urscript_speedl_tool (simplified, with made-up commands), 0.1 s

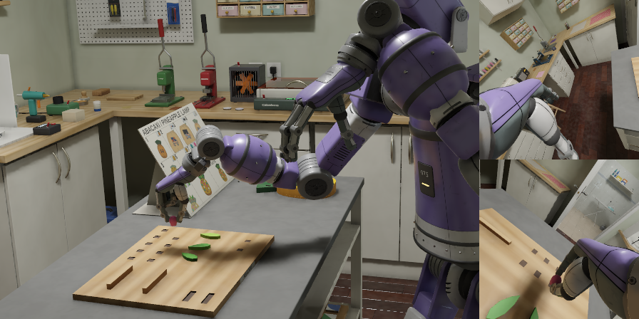R -196 607 1716, 0 100 0, -97 0 24, 8, tips 15 30 124, 16 60 125, 7 45 63, -10 43 56. L 117 288 1125, 0 100 0, 93 0 37, 96, tips 15 12 123, 21 -106 124, 4 -106 125, -13 -107 122. Base. Camera 1569, -1 26 97, 100 4 0

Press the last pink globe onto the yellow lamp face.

right: speedl(in_tool([-0.251, -0.112, -0.005, 0.06, 0.05, 0.16]), a=5)
right: rq_move(255)
right: set_thumb([0.000, 0.000, 0.000])
right: set_index([0.000, 0.000, 0.000])
right: set_middle([0.000, 0.000, 0.000])
right: set_ring([0.000, 0.000, 0.000])
left: speedl(in_tool([0.000, 0.000, 0.000, 0.00, 0.00, 0.00]), a=5)
left: rq_move(0)
left: set_thumb([0.000, 0.000, 0.000])
left: set_index([0.000, 0.000, 0.000])
left: set_middle([0.000, 0.000, 0.000])
left: set_ring([0.000, 0.000, 0.000])
set_base([0.000, 0.000, 0.00])
